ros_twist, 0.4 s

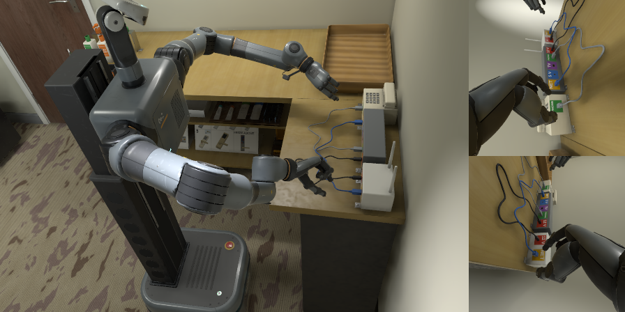R 573 -37 103, 68 -19 -71, 43 89 17, 25, tips 17 18 124, 26 75 125, 6 44 74, -13 40 66. L 596 423 105, 70 13 -71, -35 92 -17, 24, tips 17 -18 124, 26 -74 125, 6 -44 75, -13 -41 66. Base. Camera 559 -811 1002, -22 68 -70, 97 18 -14

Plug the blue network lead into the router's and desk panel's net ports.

right_twist: {linear: {x: -0.086, y: -0.033, z: 0.028}, angular: {x: -0.07, y: -0.02, z: -0.29}}
right_gripper: {position: 0.024}
right_thumb: {thumb_x: 0.000, thumb_y: 0.000, thumb_z: 0.000}
right_index: {index_x: 0.000, index_y: 0.000, index_z: 0.000}
right_middle: {middle_x: 0.000, middle_y: 0.000, middle_z: 0.003}
right_ring: {ring_x: 0.000, ring_y: 0.000, ring_z: 0.000}
left_twist: {linear: {x: -0.073, y: 0.093, z: 0.026}, angular: {x: 0.07, y: -0.05, z: 0.24}}
left_gripper: {position: 0.024}
left_thumb: {thumb_x: 0.000, thumb_y: 0.000, thumb_z: 0.000}
left_index: {index_x: 0.000, index_y: 0.000, index_z: 0.000}
left_middle: {middle_x: 0.000, middle_y: 0.000, middle_z: 0.000}
left_ring: {ring_x: 0.000, ring_y: 0.000, ring_z: 0.000}
cmd_vel: {linear: {x: 0.000, y: 0.000}, angular: {z: 0.000}}
